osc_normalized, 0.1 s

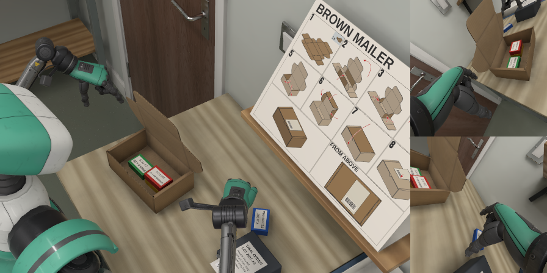R 495 -197 913, 17 14 -98, 80 56 22, 66, tips 15 -8 124, 15 101 125, 6 44 74, -10 41 66, -22 39 59. L 456 304 937, 12 -12 -98, -69 70 -17, 62, tips 15 5 125, 15 -99 125, 6 -44 74, -10 -40 67, -21 -40 60. Base. Camera -91 -769 2083, 44 50 -74, 75 -66 -1

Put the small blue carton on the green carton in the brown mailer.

[0.145, -0.071, 0.000, 0.039, -0.065, 0.038, -0.37, 0.000, 0.000, 0.000, 0.000, 0.000, 0.000, 0.000, 0.000, 0.000, 0.000, 0.000, 0.000, 0.000, 0.000, 0.000, 0.000, 0.000, 0.000, 0.000, 0.000, 0.000, -0.29, 0.000, 0.000, 0.000, 0.000, 0.000, 0.000, 0.000, 0.000, 0.000, 0.000, 0.000, 0.000, 0.000, 0.000, 0.000, 0.000, 0.000, 0.000]
